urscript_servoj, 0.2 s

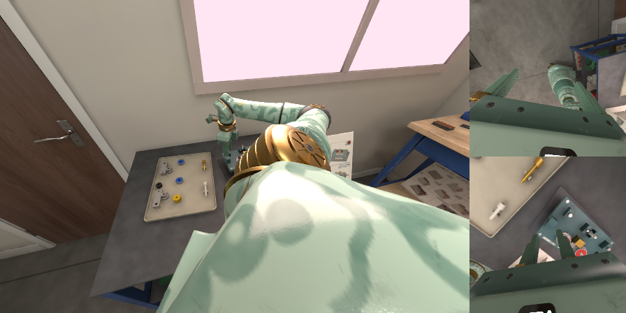R joints 124 116 -122 107 -138 107 142, 241 -591 141, 1 -1 -100, -2 -100 1, 34. L joints 134 52 -111 88 158 -127 79, 467 334 424, 0 0 -100, 0 -100 0, 110. Torso joints 403. Base. Head -74 42. Camera 67 -80 597, 20 -71 -67, -96 -27 0
servoj([2.1571, 2.0197, -2.1355, 1.8624, -2.4052, 1.8600, 2.4821]) # right
rq_move(175) # right
servoj([2.3353, 0.9015, -1.9376, 1.5365, 2.7600, -2.2138, 1.3842]) # left
rq_move(0) # left
set_torso([0.403])
set_base([0.000, 0.000, 0.0000])
set_head([-1.3001, 0.7393])

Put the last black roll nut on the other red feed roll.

servoj([2.1335, 1.9001, -2.1835, 1.8600, -2.3144, 1.7640, 2.2443]) # right
servoj([2.3373, 0.9005, -1.9381, 1.5343, 2.7626, -2.2159, 1.3845]) # left
set_base([0.000, 0.000, 0.0003])
